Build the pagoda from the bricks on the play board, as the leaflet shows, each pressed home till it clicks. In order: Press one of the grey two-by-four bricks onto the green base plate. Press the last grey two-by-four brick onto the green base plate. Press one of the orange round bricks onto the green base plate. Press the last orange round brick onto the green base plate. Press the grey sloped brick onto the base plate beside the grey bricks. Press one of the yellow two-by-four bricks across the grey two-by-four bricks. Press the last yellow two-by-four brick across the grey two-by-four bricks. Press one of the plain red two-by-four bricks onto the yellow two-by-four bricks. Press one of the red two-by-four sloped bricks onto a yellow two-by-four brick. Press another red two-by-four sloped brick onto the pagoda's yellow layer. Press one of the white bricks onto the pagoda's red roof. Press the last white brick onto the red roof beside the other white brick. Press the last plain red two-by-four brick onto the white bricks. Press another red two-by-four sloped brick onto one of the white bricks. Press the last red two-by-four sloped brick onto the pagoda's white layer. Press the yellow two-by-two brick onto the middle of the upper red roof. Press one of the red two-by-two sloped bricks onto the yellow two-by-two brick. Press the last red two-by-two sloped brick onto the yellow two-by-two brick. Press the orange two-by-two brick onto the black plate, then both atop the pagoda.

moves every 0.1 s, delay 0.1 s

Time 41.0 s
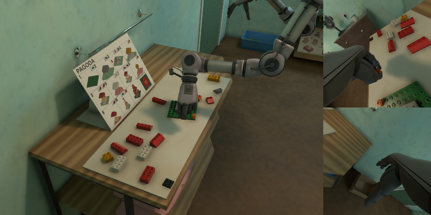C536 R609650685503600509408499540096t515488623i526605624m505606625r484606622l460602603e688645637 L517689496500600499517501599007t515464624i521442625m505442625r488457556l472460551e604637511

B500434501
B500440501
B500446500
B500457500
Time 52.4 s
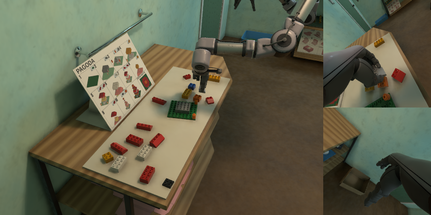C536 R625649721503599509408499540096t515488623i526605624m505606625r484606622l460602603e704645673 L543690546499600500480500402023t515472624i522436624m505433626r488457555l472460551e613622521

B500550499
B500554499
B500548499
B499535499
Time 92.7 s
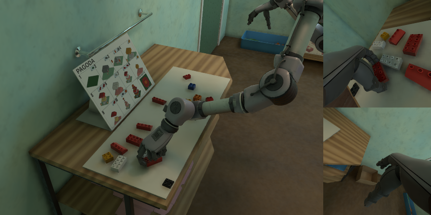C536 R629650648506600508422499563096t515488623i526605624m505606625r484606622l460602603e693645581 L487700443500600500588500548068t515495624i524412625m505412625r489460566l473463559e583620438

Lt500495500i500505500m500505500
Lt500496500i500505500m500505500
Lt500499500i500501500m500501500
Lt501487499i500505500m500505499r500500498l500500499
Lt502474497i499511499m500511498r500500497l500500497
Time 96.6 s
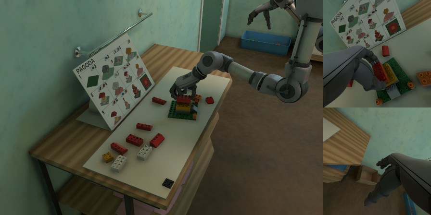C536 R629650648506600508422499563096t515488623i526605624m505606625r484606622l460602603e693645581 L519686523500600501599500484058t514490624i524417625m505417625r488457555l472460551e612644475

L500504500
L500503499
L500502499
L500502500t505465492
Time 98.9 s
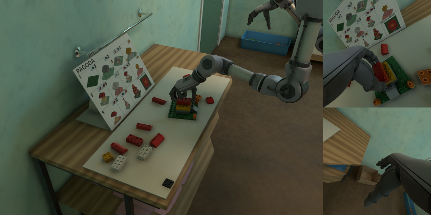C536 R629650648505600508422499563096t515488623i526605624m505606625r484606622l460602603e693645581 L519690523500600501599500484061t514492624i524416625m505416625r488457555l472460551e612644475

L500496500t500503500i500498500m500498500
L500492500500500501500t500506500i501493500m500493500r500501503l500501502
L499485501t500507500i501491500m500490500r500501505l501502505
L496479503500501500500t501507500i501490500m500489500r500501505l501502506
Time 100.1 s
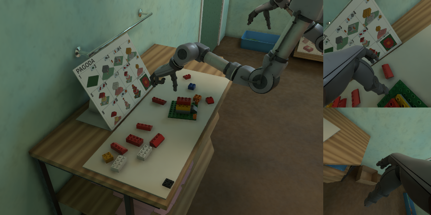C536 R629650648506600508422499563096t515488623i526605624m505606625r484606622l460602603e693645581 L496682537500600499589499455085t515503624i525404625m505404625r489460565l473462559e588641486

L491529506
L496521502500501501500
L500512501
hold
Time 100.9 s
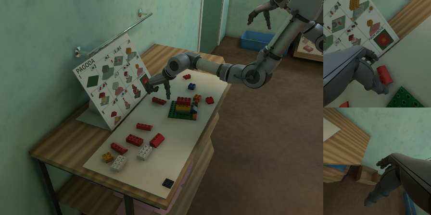C536 R629650648505600508422499563096t515488623i526605624m505606625r484606622l460602603e693645581 L491694540500600500586500449084t515503625i525404625m505404625r489460566l473462559e584639491

hold
L501512499t500498500i500503500m500504500
L501521499t500497500i500505500m500505501
L501520500t500497500m500505501
L500512500501500500500t500497500i500505500m500505500
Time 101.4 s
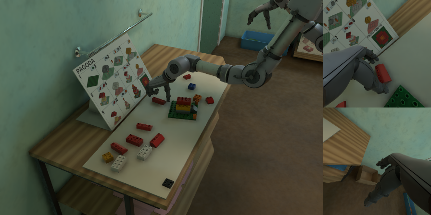C536 R629650648506600508422499563096t515488623i526605624m505606625r484606622l460602603e693645581 L491698540500600500586500449079t515501625i525407625m505407625r489460566l473462559e584639492

Lt500497500i500505500m500505500
L500502499t500497500i500505500m500505500
Lt500497500i500505500m500505500
Li500505500m500505500
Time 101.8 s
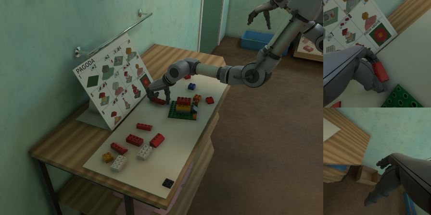C536 R629650648505600508422499563096t515488623i526605624m505606625r484606622l460602603e693645581 L491701540500600500586500449069t515497625i524413625m505413626r489460566l473462559e584639493

Lt500497500i500505500m500505500
Li500505500m500505500
Lt500497500i500505500m500505500
Lt500496500i500502500m500503499
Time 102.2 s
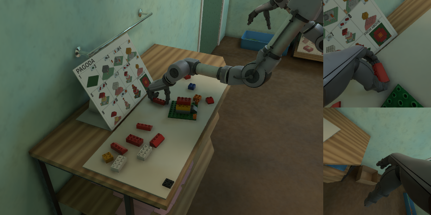C536 R629650648505600508422499563096t515488623i526605624m505606625r484606622l460602603e693645581 L491702540500600500586500449062t516495625i524419625m505419626r489460566l473462559e584639493

Lt500482499i500507499m500507498r500500497l500500498
Lt501469496i499513498m500513496
Lt502466495i499515498m500515496r500500497l500500497
L500498500t503465494i499518497m500518495r500500497
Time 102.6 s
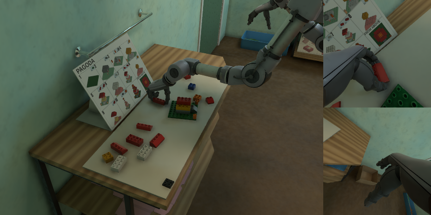C536 R629650648506600508422499563096t515488623i526605624m505606625r484606622l460602603e693645581 L491702540500600500586500449058t515493625i523420625m505420625r489460564l473462558e584639493

L500494500r500500497l500500498
L500484500r500500497l500500498
L503473499r500500497l500500498
L512461496500496500500
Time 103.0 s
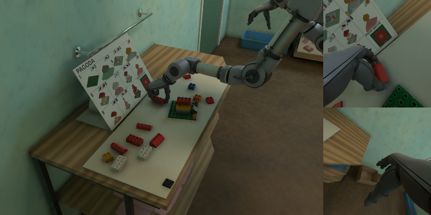C536 R629650648505600508422499563096t515488623i526605624m505606625r484606622l460602603e693645581 L491699540500600500586500449058t515493625i523420625m505420625r489460560l473462555e584639492

L524453492500491500500r500499497l500499498
L538457488499486499500
L547469486499483499500
L547488486500483499500r500499499l500499498
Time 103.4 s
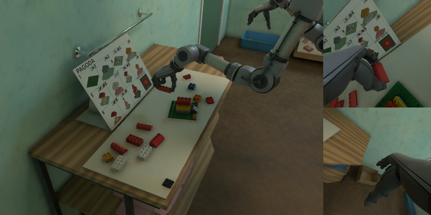C536 R629650648505600508422499563096t515488623i526605624m505606625r484606622l460602603e693645581 L500681537499600500591501460058t515493625i523420625m505420625r488459557l473461553e592642486

L543503487500484499500
L531513490499488499500
L519514494499492500500
L509509497
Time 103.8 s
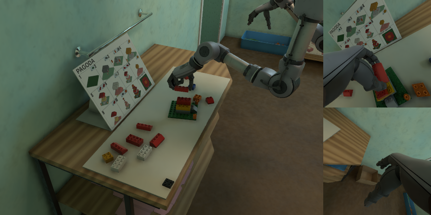C536 R629650648506600508422499563096t515488623i526605624m505606625r484606622l460602603e693645581 L517680532500600500598500480058t515493625i523420625m505420625r488458556l472460551e610645485

L503504499
hold
hold
hold
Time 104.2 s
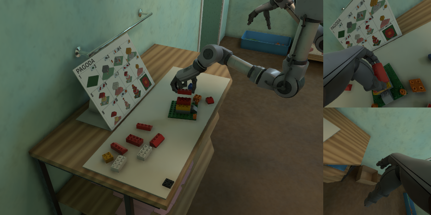C536 R629650648506600508422499563096t515488623i526605624m505606625r484606622l460602603e693645581 L520682531500600499599500484058t515493625i523420625m505420625r488458556l472460551e613645485

hold
hold
L501504500502500499500
L501507499503499499500t504466494r500499500l500499500
L501511499
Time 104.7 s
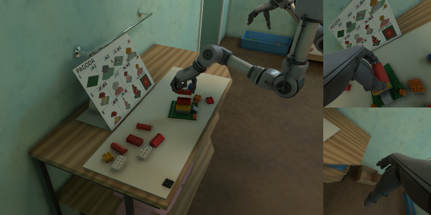C536 R629650648505600508422499563096t515488623i526605624m505606625r484606622l460602603e693645581 L520683531500600501599500484058t515493625i523420625m505420625r488458556l472460551e613645485

L501513500
L500512500
L500509498
L500506497
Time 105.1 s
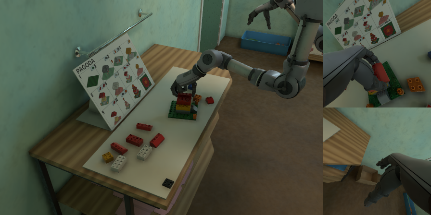C536 R629650648506600508422499563096t515488623i526605624m505606625r484606622l460602603e693645581 L520688531501600502599500484058t516493625i523420625m505420625r488457556l472459551e613645484

L500504498
L500503500
L500502500
hold
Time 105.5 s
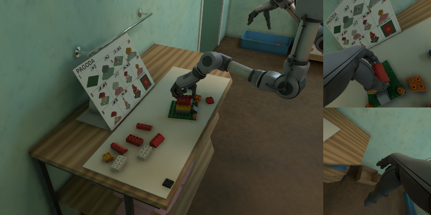C536 R629650648505600508422499563096t515488623i526605624m505606625r484606622l460602603e693645581 L520690530501600502599500484058t516493625i523420625m505420625r488457556l472459551e613645483

hold
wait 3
L501503499502500500500
L501505499503500499500
L502506498504500499500
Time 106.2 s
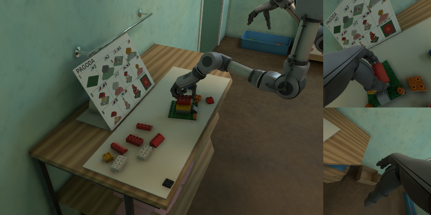C536 R629650648505600508422499563096t515488623i526605624m505606625r484606622l460602603e693645581 L520690530500600503599500484058t516493625i523420625m505420625r488457556l472459551e614645483

L502508498503500499500
L503509498502500499500
L503509498502500499500
Lt503465494m500516497
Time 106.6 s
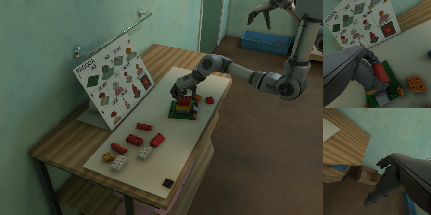C536 R629650648505600508422499563096t515488623i526605624m505606625r484606622l460602603e693645581 L520691530501600507599500484057t516493624i523421625m505421625r488457556l472459551e613645480

hold
hold
L503506499499500499500t501482499i499509499m500508499
L502504500498500500500t500501500i500501500m500501500
L501502500497500500500i500499500m500500499
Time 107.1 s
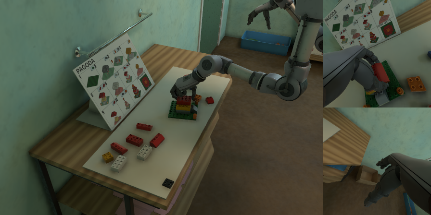C536 R629650648505600508422499563096t515488623i526605624m505606625r484606622l460602603e693645581 L520691530501600508599500484058t516493624i523421625m505421625r488457556l472459551e613645479

L501501501m500499500
L501500501498500500500t501500500i500499500
L500499501t500501500m500499500
L500496501t500504500i500495500m500496500
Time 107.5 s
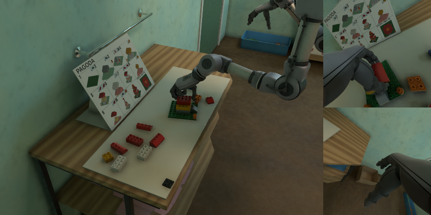C536 R629650648505600508422499563096t515488623i526605624m505606625r484606622l460602603e693645581 L520691530501600505599500484062t516496624i524418625m505418625r488457556l472459551e613645481

L500492500t499506500i501489500m500489500r500502504l500502504
L499483499t499507500i501487500m500487501r500503507l500501504
L495475496t499506500m500490500l500501504
L481472485500502500500t500502500m500495500r500501505l500501504
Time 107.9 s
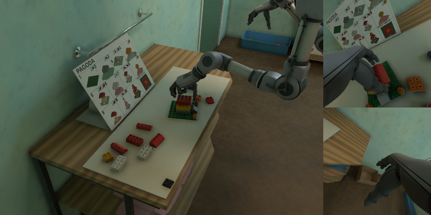C536 R629650648505600508422499563096t515488623i526605624m505606625r484606622l460602603e693645581 L520687530501600505599500484078t515502624i525408625m505408625r488459560l473461554e613645481

L467474472499503500500t500499500r500500503l500501504
L458486463498503500500r500500503l500501503
L455499461499503500500
L455509461499504500500
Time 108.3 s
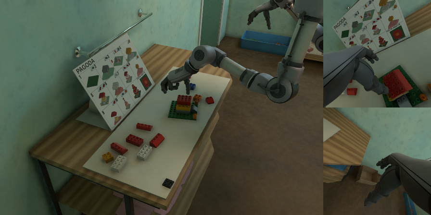C536 R629650648505600508422499563096t515488623i526605624m505606625r484606622l460602603e693645581 L508678520501600503598500480084t515503624i525404625m505404625r489460565l473462558e599641468

L456513461499504501500l500500501
L456517462499503501500
L458520463499503501500
L463521467499503501500
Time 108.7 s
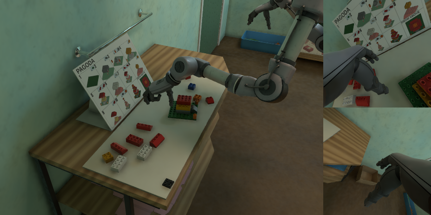C536 R629650648505600508422499563096t515488623i526605624m505606625r484606622l460602603e693645581 L490683504501600502597499475084t515503624i525404625m505404625r489460566l473462560e584632456

L470522473499502501500
L481522483499501501500
L489520491499501501500
L496512497
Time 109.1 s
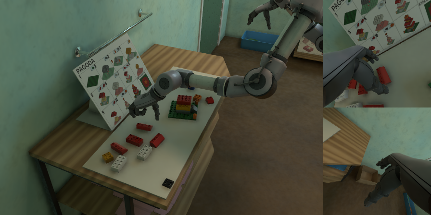C536 R629650648505600508422499563096t515488623i526605624m505606625r484606622l460602603e693645581 L477691492501600501596499472084t515503624i525404625m505404625r489460566l473462560e576629458

hold
hold
hold
hold
hold
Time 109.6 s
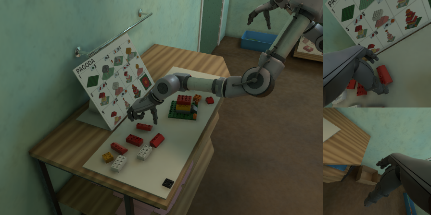C536 R629650648506600508422499563096t515488623i526605624m505606625r484606622l460602603e693645581 L476694491500600500596500471084t515503624i525404625m505404625r489460566l473462560e575629460

hold
L501511500t500496500i500504500m500504500
L501520500t500495500i499505500m500505500
L501520501t500495500i499505500m500505500
L500512501t500495500i499505500m500505500
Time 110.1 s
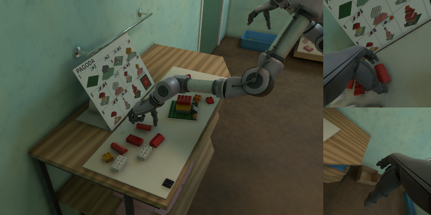C536 R629650648506600508422499563096t515488623i526605624m505606625r484606622l460602603e693645581 L476699491501600500596500471077t515499624i525408625m505407625r489460566l473462560e575630462

Lt500495500i499505500m500505500
L500501499t500495500i499505500m500505500
L500500499t500495500i500505500m500505500
Lt500496500i500505500m500505500
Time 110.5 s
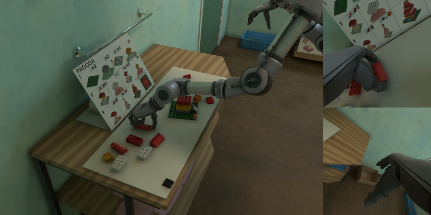C536 R629650648506600508422499563096t515488623i526605624m505606625r484606622l460602603e693645581 L476702492500600500596500471065t515493624i524414625m505413625r489460566l473462560e575631464

Lt499500500i500501500m500505500
Lt500499500m500501500
Lt500486499i500506500m500505499r500500498l500500499
Lt502472497i499513499m500510498r500500497l500500497
Lt502465493i499517498m500515496r500500497
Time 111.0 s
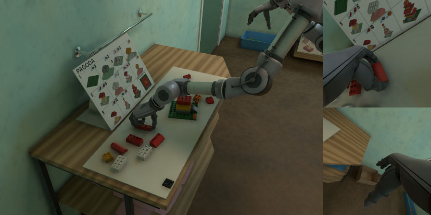C536 R629650648506600508422499563096t515488623i526605624m505606625r484606622l460602603e693645581 L476702491500600500596500472059t515491624i524417625m505416625r489460565l473462559e575631464

Lt503467494m500516497r500500497l500500498
Lt503466493i498519497m500518496r500500497l500500498
L500498500r500500497l500500498
L500495500r500500497l500500498
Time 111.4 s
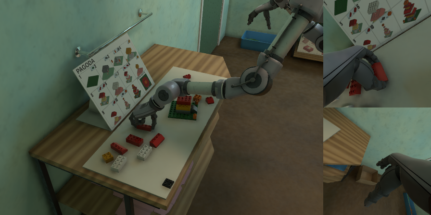C536 R629650648506600508422499563096t515488623i526605624m505606625r484606622l460602603e693645581 L476702492500600500596500472058t514490624i524417625m505417625r489460561l473462556e575631464

L500486500500501500500
L504477500500504500500r500499497l500499498
L518471500500514500500
L535470501500525500500
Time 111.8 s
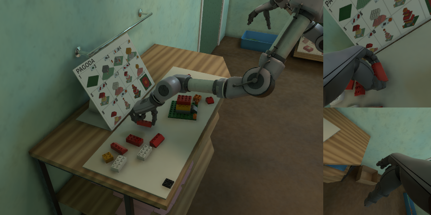C536 R629649648505600508422499563096t515488623i526605624m505606625r484606622l460602603e693645581 L477695492500600500595500468058t514490625i524417625m505417625r488459558l473461554e576630460

L547474502500533500500t504465493r500499499l500499498
L550480503501536500500
L549485504501535499500
L544489503501531499500
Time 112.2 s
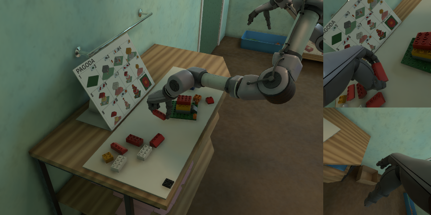C536 R629650648505600508422499563096t515488623i526605624m505606625r484606622l460602603e693645581 L496685493499600499570501429058t515490625i524417625m505417625r488458556l472460552e581618437

L534494502501524499500
L524498502501518499500
L513500501501510499500
hold
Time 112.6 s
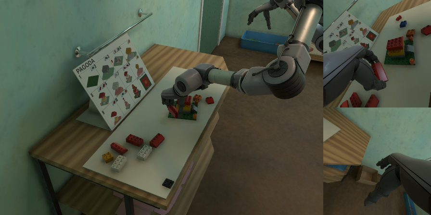C536 R629650648505600508422499563096t515488623i526605624m505606625r484606622l460602603e693645581 L509683494499600500545501411058t515490625i524418625m505417625r488458556l472460551e579605426

hold
L500500500500500499500
L500500500
hold
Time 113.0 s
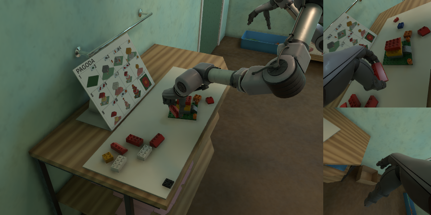C536 R629650648506600508422499563096t515488623i526605624m505606625r484606622l460602603e693645581 L509683494500600501543501410058t515490625i524418625m505417625r488458556l472460551e579604426

B500501499
B499506492
B498515480
B497526464
B497537450
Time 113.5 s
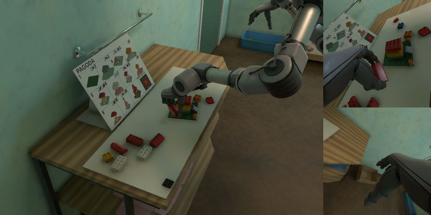C536 R631649647506600508424499565096t515488623i526605624m505606625r484606622l460602603e693645578 L508683496500600501541501409058t515490625i524418625m505417625r488458556l472460551e575604425

B497545439
B496551431
B496554426
B496556424
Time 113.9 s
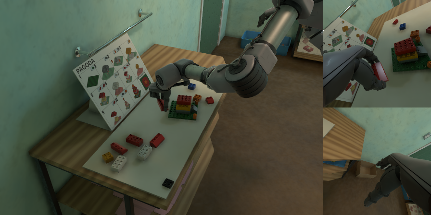C536 R641650636507600507435499576096t515488623i526605624m505606625r484606622l460602603e691645558 L494683507500600500526500403058t515490625i524418625m505417625r488458556l472460551e549604427

B497553427
B497551430
B497544440
B497537450
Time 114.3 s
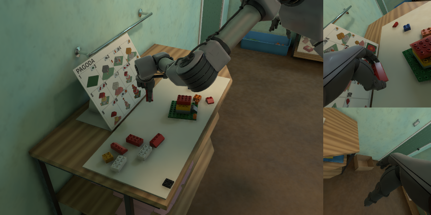C536 R650650619508600505453499588096t515488623i526605624m505606625r484606622l460602603e683645532 L479683524500600500505500400058t515490625i524418625m505417625r488458556l472460551e517604434

B497526464
Lt505465493r500499499l500499499 B498515479
hold
hold
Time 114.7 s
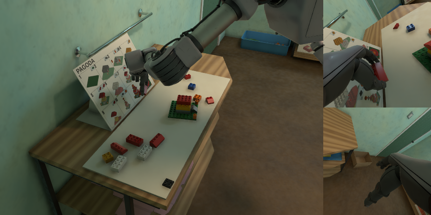C536 R654650609509600504464499593096t515488623i526605624m505606625r484606622l460602603e676645520 L473683535500600500493500400058t515490625i524418625m505417625r488458556l472460551e500604441

hold
hold
hold
L501494501500508500500t502465492m500516497
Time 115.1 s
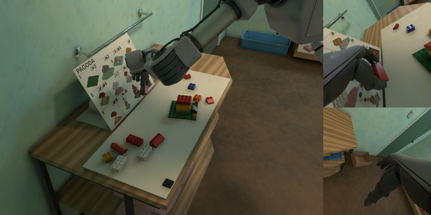C536 R654650610509600504464499593096t515488623i526605624m505606625r484606622l460602603e676645520 L474683535500600501493501400058t517490625i524418625m505418625r488457555l472459550e500604441

L503489501500519500500
L508487499500531500500
L515489497500539500500
L525491492500545500500
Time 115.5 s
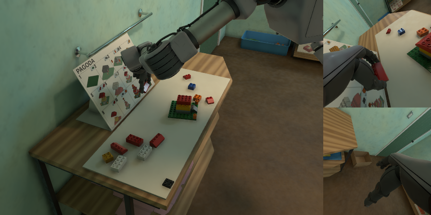C536 R654650609509600504464499593096t515488623i526605624m505606625r484606622l460602603e676645520 L475679535500600500470500405057t516490625i524417625m505417625r488457555l472459550e496600444

L532494488499546499500
L539496482499546499500
L546498478499545500500
L554500472499544500500
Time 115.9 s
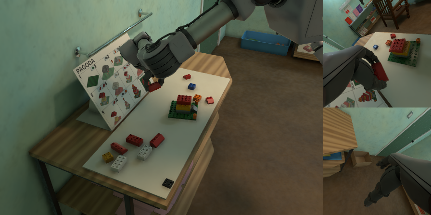C536 R654650609509600504464499593096t515488623i526605624m505606625r484606622l460602603e676645520 L487677530499600500419500442057t516490624i524417625m505417625r488457555l472459550e495603448

L556503470499541499500
L552507472499536499500
L543510477499528500500
L532512483499519500500
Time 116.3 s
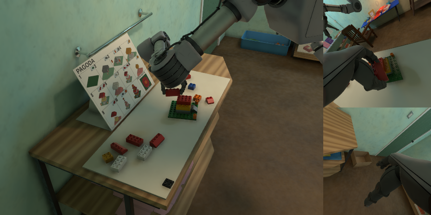C536 R654650609509600504464499593096t515488623i526605624m505606625r484606622l460602603e676645520 L509678519499600500400499496057t516490624i524417625m505417625r488457555l472459550e503611445

L521512489499512500500
L510508494
L503503498
hold
